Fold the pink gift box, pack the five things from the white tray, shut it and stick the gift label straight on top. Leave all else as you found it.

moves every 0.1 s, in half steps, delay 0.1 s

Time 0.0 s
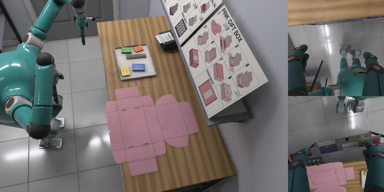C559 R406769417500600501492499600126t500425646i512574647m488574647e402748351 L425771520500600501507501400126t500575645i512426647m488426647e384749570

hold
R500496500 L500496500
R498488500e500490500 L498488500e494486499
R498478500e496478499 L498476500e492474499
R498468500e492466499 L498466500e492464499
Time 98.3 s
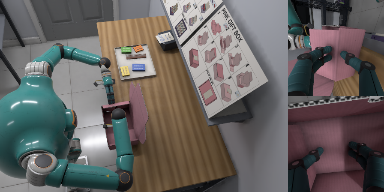C559 R487819378500600502481499598059t500461646i512537646m488538647e496762302 L473804419522538410491592537019t500519646i512483646m488483646e389785494

L507500485535500510500
L504502489537500510500i500500499e544438526
L503506492537500510500m500496502
L503508494539500511500i500501500
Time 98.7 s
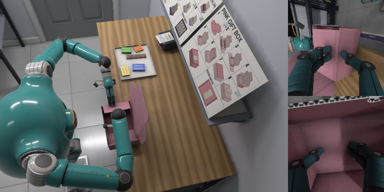C559 R487819378500600502481499598059t500461646i512537646m488538647e496763302 L473803418520560422486580558020t500519646i512482647m488482647e395775498

L503508494539500511500
L503508492539500511500
Rt500505500 L504506489540500513500m500502499
L504504489546500514500m500503499
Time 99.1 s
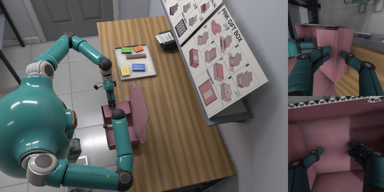C559 R487819378500600502481499598059t500461646i512537646m488538647e496763302 L474805417515580442481560578022t500519646i512481647m488479648e407766499

L504508490553500513500
Rt500505501 L504516490556500516500m500502499
L505526493552500515500m500502499
L505534497543500511500t500499499
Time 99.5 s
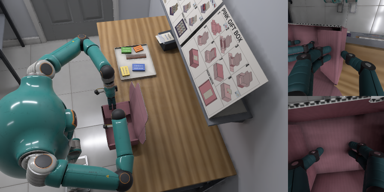C559 R487820378500600502481498598059t500462645i512537646m488538647e496763302 L474805415507597476477525594022t500520646i512481646m488481647e428763493

L502534498531500507500t500498499i500502500m500502500
L502538500521500506500m500502500
L502534500513500504500
L502518500
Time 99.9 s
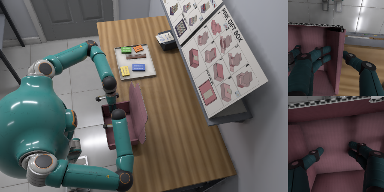C559 R487820378500600502481498598059t500462645i512537646m488538647e496763302 L474812415502600495476505597022t500520646i512481647m488481646e440764484

L502508502t500497499i500502500
Lm500502500
Rt500504502
Lt500497499
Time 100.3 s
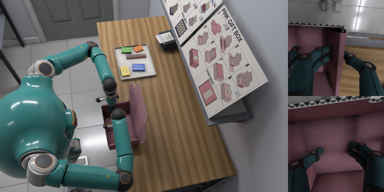C559 R487820378500600502481498598059t500462645i512537646m488538647e496763302 L474813415502600497476503597021t500520645i512482647m488482646e441765483

Lt500492498i500507498m500506499
Lt500484494i500513495m500512496
L502504502502500502500t500477489i500519492m500518493
Li500517493m500516493
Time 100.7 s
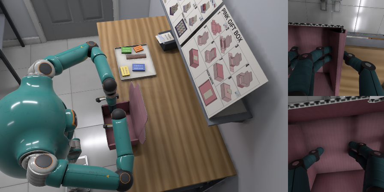C559 R487819378500600502481498598059t500461646i512537646m488538647e496763302 L474813415501600497476503597017t500518645i512484646m488484646e441765483

L502504500502500500500t500478490i500518493m500517493
Rt500504501 L502502500502500500500
hold
hold
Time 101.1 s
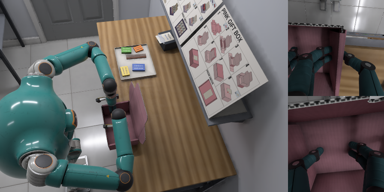C559 R487819378500600502481498598059t500461646i512537646m488538647e496763302 L474813415501600498476502597016t500517645i512485646m488485646e442765483

hold
Rt500504500
hold
L500502500
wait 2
L501502504492500499500
L499502506482500497500
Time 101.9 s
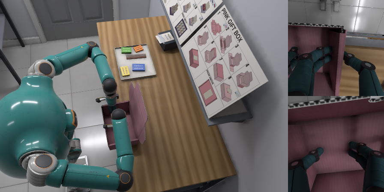C559 R487820378500600502481498598059t500461645i512537646m488538647e496763302 L474813415501600498476502597015t500517645i512485646m488485646e442765483

L498502510477500494500
Rt500504502 L498502510475500494500
L498502510470500495500
L499500508470500495500t500483492m500517492
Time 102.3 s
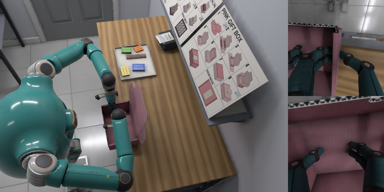C559 R487820378500600502481498598059t500461645i512537646m488538647e496763302 L474813416505598482476518595012t500514643i512485646m488485646e432766489

L501500506490500496500
L502500502512500502500t500485493i500518492m500517492
L505502497527500507500
L505504497533500510500
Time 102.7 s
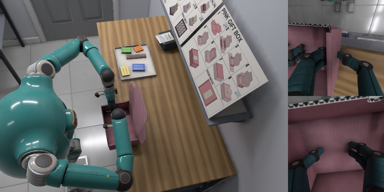C559 R487819378500600502481498598059t500461646i512537646m488538647e496763302 L473814417507597475477526594004t500510642i512489645m488489644e427766492

L504508499529500507500t500485493i500514494m500514494
L502510498523500506500
L502510500513500504500
hold
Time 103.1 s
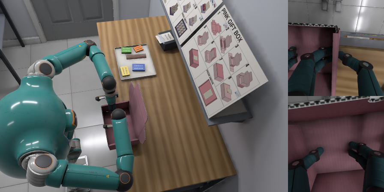C559 R487819378500600502481498598059t500462646i512537646m488538647e496763302 L473814416502600496476504597004t500511643i512490645m488490644e439765485

hold
R500516502t500503501 L502508502
R500506500 L502504502
R502504500 L504504501
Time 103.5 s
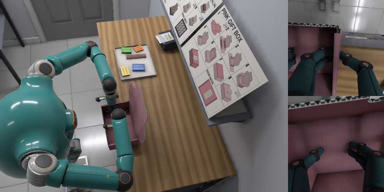C559 R487819378500600502481498598059t500462646i512537646m488538647e496763302 L473814416501600498476502597004t500511643i512490645m488490644e440765484

R502504498 L506504499
R507504493t500502500 L511504494
R512506488504502503500t500501499 L517504487500502500500m500512495
R518506481504504503500 L523504482500504500500
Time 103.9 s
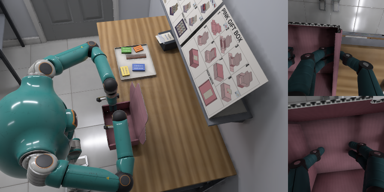C559 R488819377499600504481496598057t500464646i512537646m488538647e496763300 L475814416501600499476502597004t500512643i512491644m488491644e441765483

R520506479502504500500t500499499 L526506478500504500500
R513506486 L517506485
Rt500499500
R500506500t500499500
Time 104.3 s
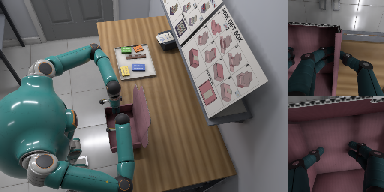C559 R491819374499600505483495598058t500463645i512537646m488538647e495762296 L479814413501600499478501598004t500512643i512491645m488490644e445766479

Rt500499500
Rt500499500
B504505500
Rt500498500 B511513500
B518521501
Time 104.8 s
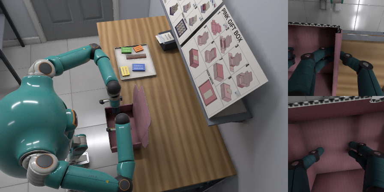C559 R492819375499600505484495598059t500462645i512537646m488538647e495762296 L479814413501600499478501598004t500511643i512491645m488490644e446766480

B522526501
Rt500499501 B523527501
B520523501
Rt500500501 B513515501
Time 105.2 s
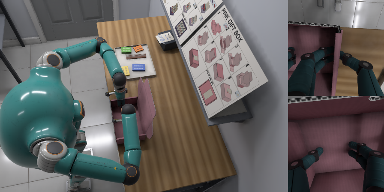C559 R499819388499600505483495598060t500461645i512537646m488538647e502762309 L487814427501600498478502598004t500511643i512490645m488490644e452766492

hold
L498504500
hold
hold
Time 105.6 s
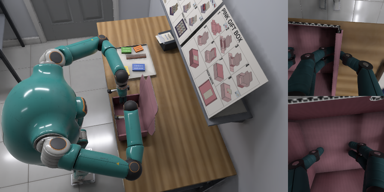C559 R501819391500600505483495598058t500462646i512537646m488538647e505762314 L488814430501600499478501597004t500511643i512491645m488490644e454766497

hold
hold
hold
R500500500500500500500 L500500500500502500500t500491496i500506498m500507498
L500502500498504502500t500499500i500501500m500501500
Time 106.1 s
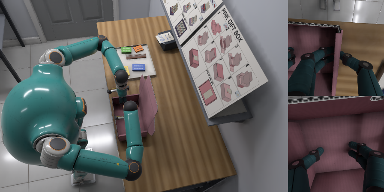C559 R501819391500600505483495598058t500462646i512537646m488538647e504762313 L488814430501600499478501597004t500511643i512491645m488490644e454766496

Rt500499500 L500502500496502501500t500501500i500499500m500499500
L500498502494500499500t500503500i500497500m500497500
R504498501496496499500 L501480504488498498500t500503500i500496500m500496500
R508496501492494501500t500500499 L501458504479496494500t500506500i500493500m500494500
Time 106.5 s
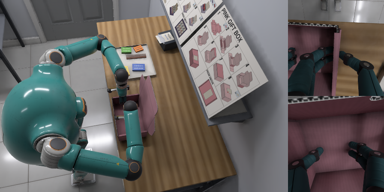C559 R501819391500600504483496598059t500461646i512537646m488538647e505762313 L488813430501600495479505598009t500514644i512488645m488488645e453766498

R506500501494496501500 L501448504469494493500t500506501i500493501m500493501
R502506500496498499500 L501450508461490491500t500505501i500494501
R500514500 L501468518450482485500t500504501i500496501m500496501
R500522500 L501488527438476481500m500497501
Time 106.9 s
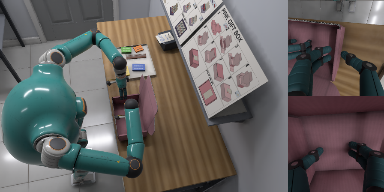C559 R502819391500600500480500598059t500461645i512537646m488538647e505761316 L489802431509595470474531591022t500520645i512481646m488481645e444763506

R500520500 L501500529452480484500
R500520498t500501501 L501510520475490490500
Ri500502501 L503516509490496496500
Rm500502501 L503520505
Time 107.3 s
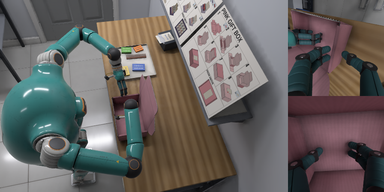C559 R502820392500600501479499598059t500460645i512536646m488536646e505762316 L488802435523581446469558575025t500522645i512480646m488479646e421766515

Rt500502501i500502501m500502501 L502518502
L500516502
Ri500503502m500503502 L502514502500500500500
L501518504
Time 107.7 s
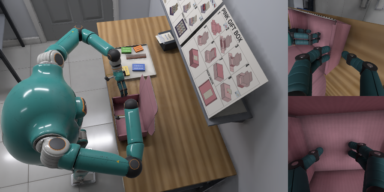C559 R502820392500600500480500598059t500461645i512537646m488537646e505762316 L489805436523581446469559574027t500522645i512478646m488477646e419767516

L502518502
Lm500504501
Ri500504501 Lm500505501
Rm500504501 Li500503500m500506501
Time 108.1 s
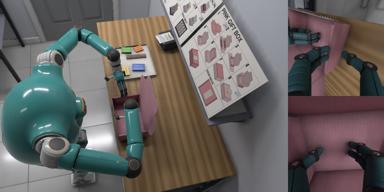C559 R502819392500600501480499598058t500461646i512536647m488536647e505762316 L488805436524580445470560574029t500522645i512477647m488475646e418768516

hold
Rt500502501 Lm500507501
Ri500505501 L502512500503502505500t500505501i500499500m500502501
Rt500502500m500505501 L505488495498516500500t500507500i500496499m500500501
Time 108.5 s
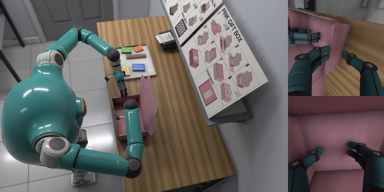C559 R502819391500600501480499598058t500461646i512537647m488537647e505762316 L488805436524580445470560574028t500522645i512477647m488476647e418768516

Rt500502500 L508462489490532496500t500506500i500495499m500499500
Ri500505501 L511448496484526501500m500497500
L510456514480508511500i500498500m500497499
L512470551473482526500m500497499
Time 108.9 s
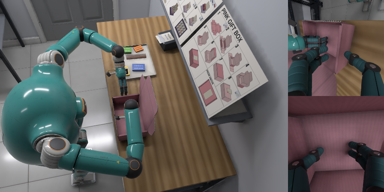C559 R502819391500600501480499598058t500462646i512537647m488537647e505762316 L490797435514574435481567572038t500528645i512473646m488475647e421767515

L515478588466460543500
L518484605462446556500
Ri500505501 L525488602462438565500
L536492571468444568500
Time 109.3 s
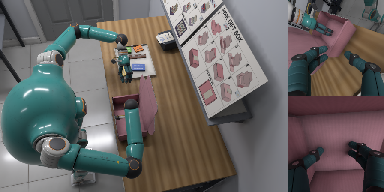C559 R502819391500600501480499598058t500462646i512537647m488537647e505762316 L493792453515560422439568541039t500529645i512473646m488473646e413765517

L552492537474456567500
L581494512478466569500e592516471
Rt500501500 L608496500483474574500e632516450
L609500492488480569500e638502439
